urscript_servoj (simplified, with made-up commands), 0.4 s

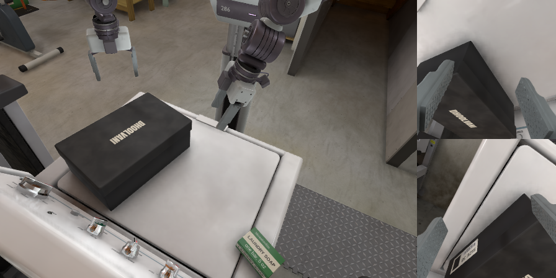R joints 121 35 -128 95 -68 23 107, 544 -272 171, 0 1 -100, -62 78 0, 104. L joints 115 24 -122 91 -48 22 102, 598 86 177, 12 -30 -95, 87 49 -4, 75. Torso joints 806. Camera 1096 209 635, -65 -19 -74, -35 93 7
right: servoj([2.1078, 0.6114, -2.2362, 1.6528, -1.1916, 0.3998, 1.8732])
right: rq_move(0)
left: servoj([2.0128, 0.4212, -2.1228, 1.5851, -0.8398, 0.3834, 1.7779])
left: rq_move(71)
set_torso([0.806])

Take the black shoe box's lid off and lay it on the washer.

right: servoj([2.0421, 0.5589, -2.2295, 1.5278, -1.1883, 0.4049, 1.6394])
left: servoj([1.9414, 0.4110, -2.1687, 1.5215, -0.6895, 0.3578, 1.4831])
